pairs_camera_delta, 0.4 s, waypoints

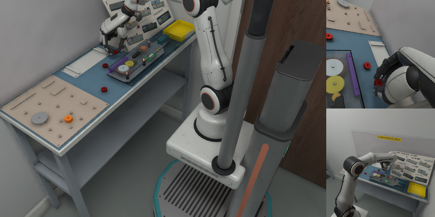R -232 -286 1452, 1 71 70, -98 13 -12, 15, tips 20 49 175, 34 85 177, 8 86 177, -14 61 79, -31 59 72. Base. Camera 872, 0 -71 -70

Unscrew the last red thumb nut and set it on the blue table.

position x=+0 y=+23 z=+22 rotation rx=+0.3 ry=-0.4 rz=+0.2 grip=-14 thumb thumb_x=+3 thumb_y=+25 thumb_z=-9 index index_x=-3 index_y=-12 index_z=-4 middle middle_x=+0 middle_y=-11 middle_z=-5 ring ring_x=+0 ring_y=+0 ring_z=+0 little little_x=+1 little_y=+0 little_z=+1 | base forward=+0 left=+0 turn_left=+0.0
